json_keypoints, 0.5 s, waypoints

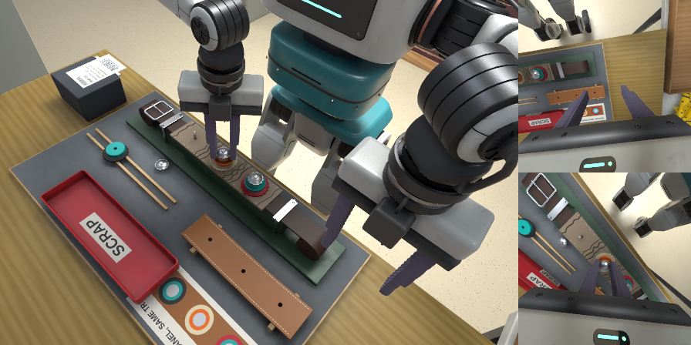R 401 2 104, 0 0 -100, -64 77 0, 25. L 471 310 202, 0 0 -100, 3 100 0, 78. Base. Camera 703 304 602, -50 -35 -79, -65 76 7
{"right": {"points": [401.3, 1.4, 224.3, 415.4, -15.8, 104.2, 386.3, 19.1, 104.4]}, "left": {"points": [470.4, 310.2, 321.9, 472.3, 358.7, 201.7, 469.1, 260.7, 202.2]}, "base": [0.0, 0.0, 0.000]}

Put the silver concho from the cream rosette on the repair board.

{"right": {"points": [401.4, 1.6, 229.3, 417.4, -9.2, 109.2, 384.5, 12.5, 109.3]}, "left": {"points": [470.6, 310.1, 321.7, 472.5, 358.5, 201.5, 469.3, 260.5, 202.0]}, "base": [-0.1, 0.0, 0.000]}
